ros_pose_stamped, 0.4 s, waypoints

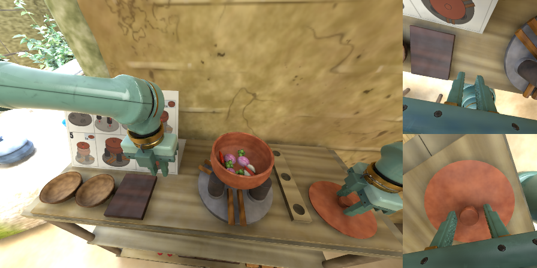R 409 -406 851, 1 0 -100, -96 26 -1, 48. L 405 137 953, 0 0 -100, -2 -100 0, 19. Base. Head 5 41. Camera 193 7 1281, 75 6 -66, 8 -100 0
right_pose: {position: {x: 0.4091, y: -0.4062, z: 0.8514}, orientation: {x: -0.606, y: 0.795, z: -0.003, w: 0.001}}
right_gripper: {position: 0.0477}
left_pose: {position: {x: 0.4051, y: 0.1367, z: 0.9532}, orientation: {x: -1.000, y: 0.008, z: 0.000, w: 0.001}}
left_gripper: {position: 0.0194}
base: {forward: 0.0000, left: 0.0000, turn_left: 0.000}
head: {pan: 0.082, tilt: 0.720}

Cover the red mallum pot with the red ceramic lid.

right_pose: {position: {x: 0.4093, y: -0.4053, z: 0.8494}, orientation: {x: -0.606, y: 0.795, z: -0.004, w: 0.003}}
right_gripper: {position: 0.0077}
left_pose: {position: {x: 0.4050, y: 0.1367, z: 0.9532}, orientation: {x: -1.000, y: 0.008, z: 0.000, w: 0.001}}
